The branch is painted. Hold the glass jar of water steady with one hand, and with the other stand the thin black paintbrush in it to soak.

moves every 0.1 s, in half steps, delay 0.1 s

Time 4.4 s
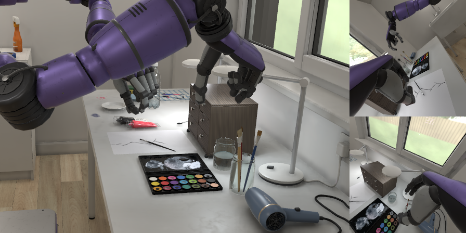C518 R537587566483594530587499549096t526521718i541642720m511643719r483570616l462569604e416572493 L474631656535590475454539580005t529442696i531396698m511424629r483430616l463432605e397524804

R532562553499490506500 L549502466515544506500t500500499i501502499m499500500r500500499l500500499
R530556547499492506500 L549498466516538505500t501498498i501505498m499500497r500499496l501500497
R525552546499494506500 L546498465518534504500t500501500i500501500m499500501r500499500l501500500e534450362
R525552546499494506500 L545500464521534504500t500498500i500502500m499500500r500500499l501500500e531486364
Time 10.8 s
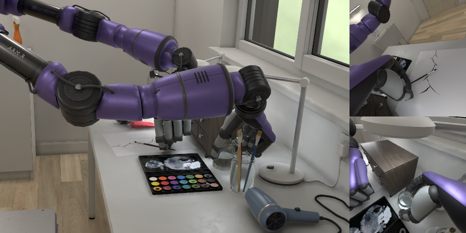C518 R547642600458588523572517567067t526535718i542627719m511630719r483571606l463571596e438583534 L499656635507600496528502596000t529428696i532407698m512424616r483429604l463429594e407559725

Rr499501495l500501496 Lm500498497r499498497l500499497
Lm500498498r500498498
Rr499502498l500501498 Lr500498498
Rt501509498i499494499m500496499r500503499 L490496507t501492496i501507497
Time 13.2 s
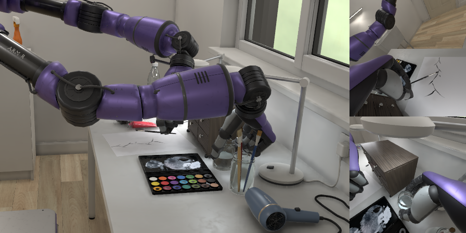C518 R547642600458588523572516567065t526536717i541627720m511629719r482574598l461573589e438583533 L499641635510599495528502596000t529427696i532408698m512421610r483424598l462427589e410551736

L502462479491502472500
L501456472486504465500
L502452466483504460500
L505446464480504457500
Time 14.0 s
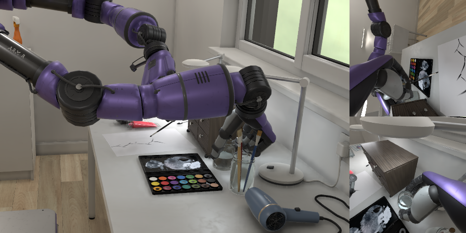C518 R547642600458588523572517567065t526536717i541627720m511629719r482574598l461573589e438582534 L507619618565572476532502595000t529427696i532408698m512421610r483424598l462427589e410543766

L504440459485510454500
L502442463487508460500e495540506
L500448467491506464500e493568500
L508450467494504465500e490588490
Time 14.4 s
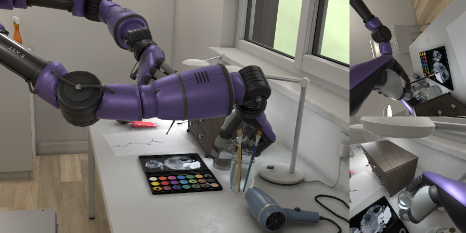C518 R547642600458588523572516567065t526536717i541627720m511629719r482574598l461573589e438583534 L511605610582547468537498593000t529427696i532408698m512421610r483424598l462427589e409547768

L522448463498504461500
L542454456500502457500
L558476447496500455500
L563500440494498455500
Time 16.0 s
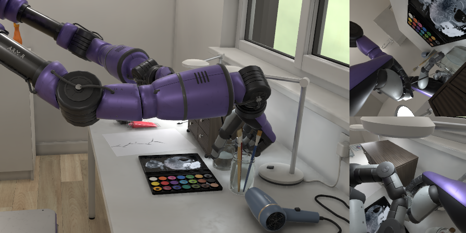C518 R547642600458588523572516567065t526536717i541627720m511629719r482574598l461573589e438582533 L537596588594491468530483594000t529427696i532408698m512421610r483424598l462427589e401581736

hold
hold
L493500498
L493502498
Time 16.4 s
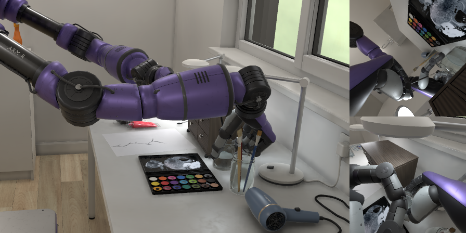C518 R547642600458588523572516567065t526536717i541627720m511629719r482574598l461573589e438583533 L536596588594491468530483594000t529427696i532408698m512421610r483424598l462427589e401581736

L493516500
L494534505502498499500
L496550511
L494556512500498497500e498504487
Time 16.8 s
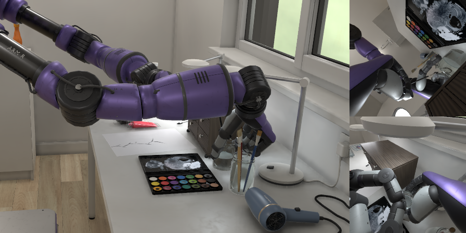C518 R547642600458588523572516567065t526536717i541627720m511629719r482574598l461573589e438583533 L537602590595490469529482594000t529427696i532408698m512421610r483424598l462427589e399584735

L495560514500498497500e495506484
L497558512502496499500e494506479
L494552509
L494544509502498499500
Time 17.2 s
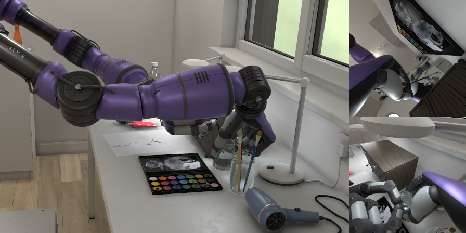C518 R547642600458588523572516567065t526536717i541627720m511629719r482574598l461573589e438583533 L537615593595489470527481594000t529427696i532408698m512421610r483424598l462427589e397590734

L494536509
L492528506501498502500
L493514500501498502500
hold
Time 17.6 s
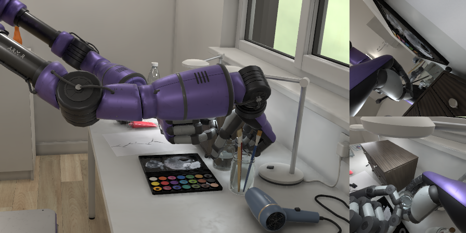C518 R547642600458588523572516567065t526536717i541627720m511629719r482574598l461573589e438583533 L538621594595488471526481595000t529427696i532408698m512421610r483424598l462427589e395592733

hold
hold
hold
L492500499
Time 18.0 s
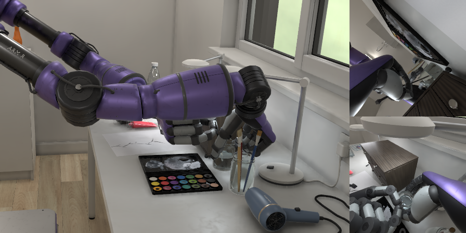C518 R547642600458588523572516567065t526536717i541627720m511629719r482574598l461573589e438583533 L538621594595489471526481595000t529427696i532408698m512421610r483424598l462427589e395592733

hold
L493498500
hold
hold
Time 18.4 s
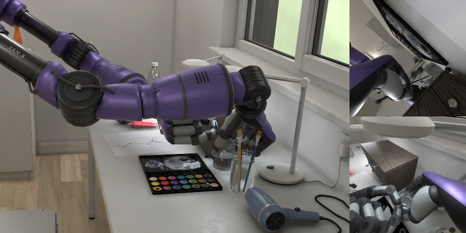C518 R547642600458588523572516567065t526536717i541627720m511629719r482574598l461573589e438583533 L538621595595489471526481595000t529427696i532408698m512421610r483424598l462427589e395592733

hold
L492506496
L493512498
L493510498
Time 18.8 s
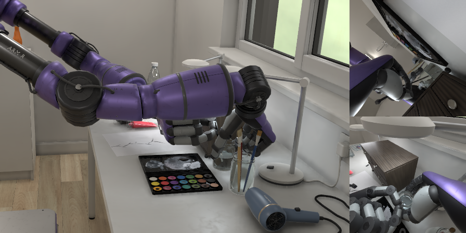C518 R547642600458588523572516567065t526536717i541627720m511629719r482574598l461573589e438583533 L538622594595489471526481595000t529427696i532408698m512421610r483424598l462427589e395592733

hold
hold
hold
Lt501493497i501506497
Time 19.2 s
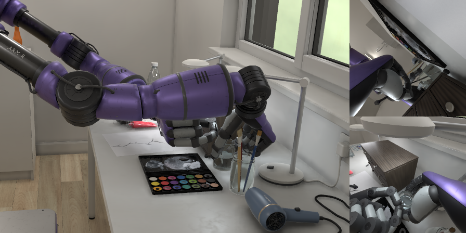C518 R547642600458588523572516567065t526536717i541627720m511629719r482574598l461573589e438583533 L538623594595489471526481595000t529427696i532408698m512421610r483424598l462427589e395592732

Lt500498499i500502499
Lt500501500i500499500l500500501
Lt500502500i500498500l500500501
Lt500504500i500496500l501500500
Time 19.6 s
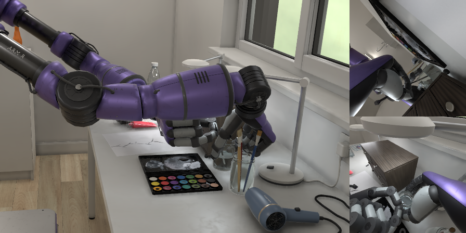C518 R547642600458588523572516567065t526536717i541627720m511629719r482574598l461573589e438583533 L538623594595489471526481595000t529428696i532407698m512421610r483424598l461427590e395592732

Lt500507500i499493500m500501503r500501503l501501502
Lt501510500i499491500m500503507r500504506l501503506
Lm499501510r500506507l500501506
Lt500504499i499497500m499500511r500502509l500501506
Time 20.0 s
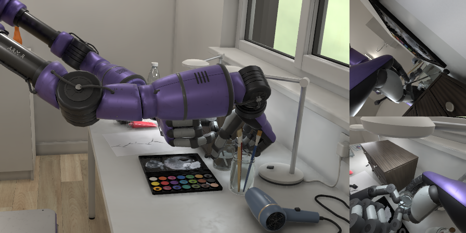C518 R547642600458588523572516567065t526536717i541627720m511629719r482574598l461573589e438583533 L538623594595489471526481595002t529438697i531397698m511423617r483429605l461429595e395592732

Lt500501499m499501510r500500507l501500505
Lm500502507r500499506l501501503
Lm500500504r500500504l501500503
L490500500m500499503r500500503l500500503
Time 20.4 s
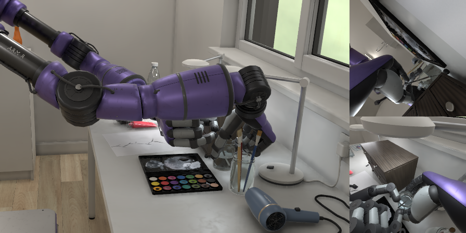C518 R547642600458588523572516567065t526536717i541627720m511629719r482574598l461573589e438583533 L538623594595489471526481595003t529439696i531396699m511425627r483429613l462430600e395592732

L471498504r500501503l501501503
L450496510
L428494517i500501499l501501501
L416488521500502500500i501501499m499500501l501501501
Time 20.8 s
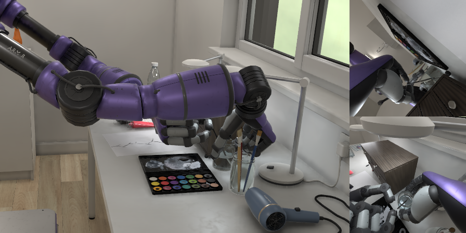C518 R547642600458588523572517568065t526536717i541627720m511629719r482574598l461573589e438582534 L529622597595490471527480594003t529439696i531396698m511424629r483430616l463431603e389602740

L410480523500504500500
L414474522498502501500
L425478516
L438482511499500498500e471530522
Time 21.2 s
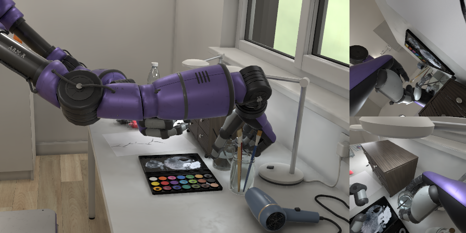C518 R547642600458588523572517568065t526536717i541627720m511629719r482574598l461573589e438582534 L511618603595493468530479593002t529439696i532396698m510424629r483430616l463432604e377618750

L466490505e494506515
L488496501e506494505
L496500495e513488500
Le514486502
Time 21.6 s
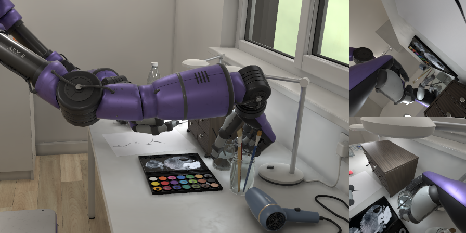C518 R547642600458588523572516567065t526536717i541627720m511629719r482574598l461573589e438583533 L507617604595492468529479593002t529439696i532396698m510424629r483430616l463432604e374620752

hold
Rt501510499i500493499m500496499
Rt500503500i500498500m500499500
Rt500499500i500501500m500501500l500500501 Lm499499501
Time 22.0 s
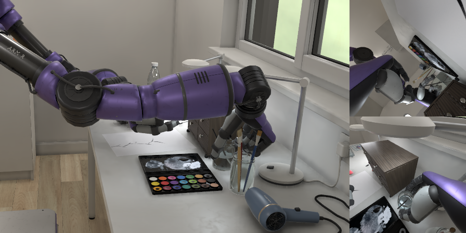C518 R547642600458588523572516567066t526535718i542627720m511629719r482574598l461573589e438583533 L507617604595492469529479593002t529439696i532396698m510424629r483430616l463432604e374621752

Rt500498500i499502500m500502500l500500501
Rt500497500i500503500m500503500l501500500 Li501500500
Rt500496500i500504500m500504500l501500500 Lm499500500
Rt500491500i500511500m500510500r500499503l502497506
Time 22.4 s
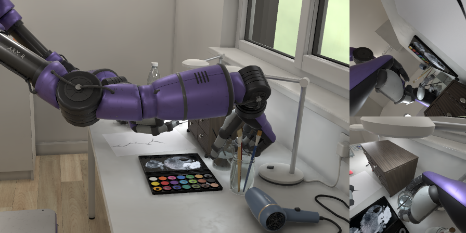C518 R547642600458588523572517567073t526532718i542631720m511633719r482575598l461573590e438583533 L507617604595492469529479593003t529439696i533396698m509424630r483430616l463432604e374621752

Rt500492500m500507500r501497511l501499506 Li501500500m499500500
Rr500499508l501499507
Rr500499503l501500505
Rr500500504
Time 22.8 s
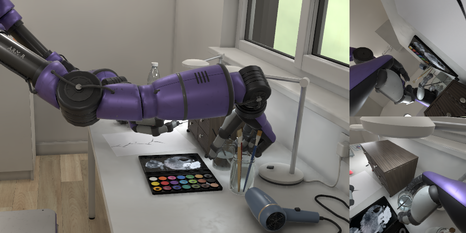C518 R547642600458588523572517567089t526524718i541640720m511640719r482572607l462571598e438582534 L507617604595492469529479593003t529439696i534396698m508424630r483430616l463432604e374621752

Rl500500503 Lm501500500
Rl500500503
Rr500500504
R499494498l501499502
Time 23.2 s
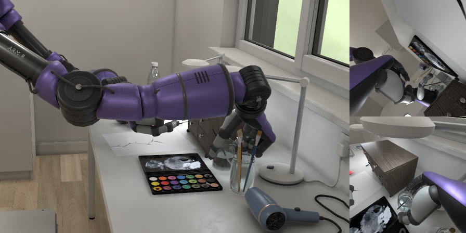C518 R547642600458588523572517567089t526524718i541640720m511640719r483572612l462570602e438582534 L507617604595492469529479593003t529439696i534396698m509424630r483430616l463432604e374621752

R506474495r500499503 Li499500500
R514450489l501499501
R515424476500502497500r500499501l501499501
R508412464499506496500l501499501
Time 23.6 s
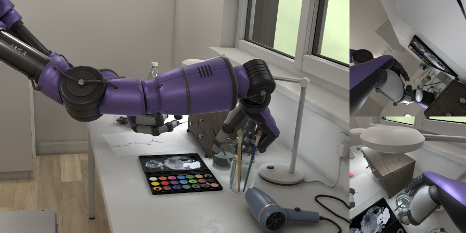C518 R550633597458588524572516567089t526524718i541640720m511640719r483571615l462569604e440577534 L507617604595492469529479593003t529439696i533396698m509424630r483430616l463432604e374621751

R497406450500510490500
R488406441500512487500
R482408436503510490500e485480454 Lm501500500
R480410437504508495500e495470466 Li499500500
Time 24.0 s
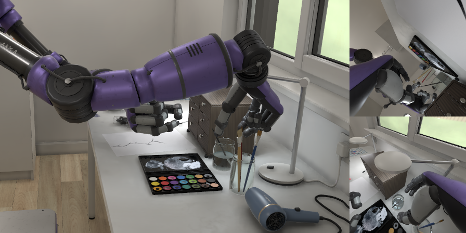C518 R549613586469592526579510560089t526524718i541640720m511640719r483571615l463568604e434576518 L507617604595492469529479593003t529439696i533396698m510424630r483430616l463432604e374621751

R484412439504504499500e508460484 Lm501500500
R485414444 Li499500500
R488422451 Li499500500
R490438463
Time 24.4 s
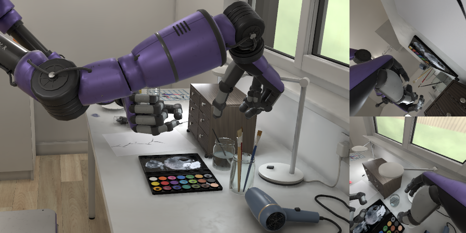C518 R547594574472592528581507558089t526524718i541640720m511640719r483571615l463568604e431569509 L507617604595492469529479593003t529439696i532396698m511424630r483430616l463432604e374621752

R493466480
hold
R497502500
hold
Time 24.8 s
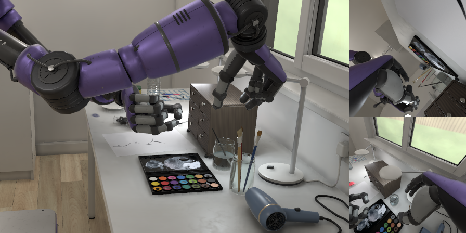C518 R546590571470591528580508559089t526524718i541640720m511640719r483571615l463568604e432566509 L507617604595492469529479593003t529439696i531396698m511424630r483430616l463432604e374621751

hold
hold
hold
hold
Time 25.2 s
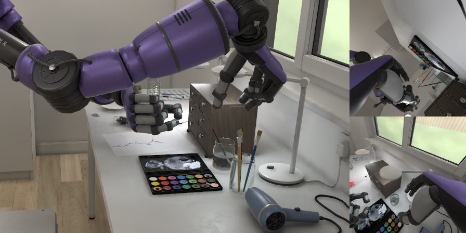C518 R546590571470591528580508559089t526524718i541640720m511640719r483571615l463568604e432566510 L507617604595492469529479593003t529439696i531396698m511424630r483430616l463432604e374621752

hold
hold
hold
hold
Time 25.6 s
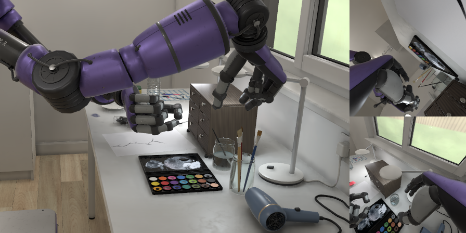C518 R546590571470591528580508559089t526524718i541640720m511640719r483571615l463568604e432566510 L507617604595492469529479593003t529439696i531396698m511424630r483430616l463432604e374621752

hold
hold
hold
hold
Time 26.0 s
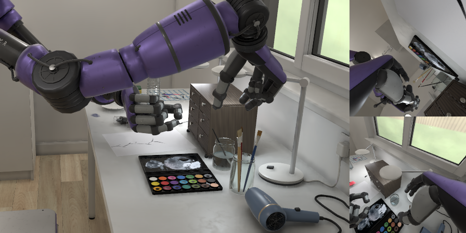C518 R546590571470591528580508559089t526524718i541640720m511640719r483571615l463568604e432566510 L507617604595492469529479593003t529439696i531396698m511424630r483430616l463432604e374621752

hold
hold
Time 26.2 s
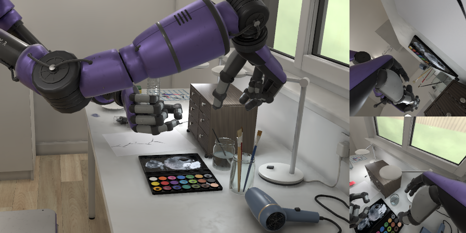C518 R546590571470591528580508559089t526524718i541640720m511640719r483571615l463568604e432566510 L507617604595492469529479593003t529439696i531396698m511424630r483430616l463432604e374621752

Li500501500
hold
hold
hold
hold
hold
hold
Lm499500500
hold
hold
hold
hold
hold
hold
Li501500500m499500500
hold
hold
Li501500500m499500500
hold
hold
hold
hold
Lm501500500
hold
hold
Li499500500
hold
hold
hold
hold
hold
Li499500500
hold
hold
hold
hold
hold
hold
hold
hold
hold
hold
hold
Li501500500m499500500
hold
hold
Lm499500500
hold
hold
hold
hold
hold
hold
hold
Lm499500500
hold
hold
hold
Li501500500m499500500
hold
hold
hold
hold
hold
Lm499500500
hold
hold
hold
hold
Li501500500
hold
Lm499500500
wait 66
done
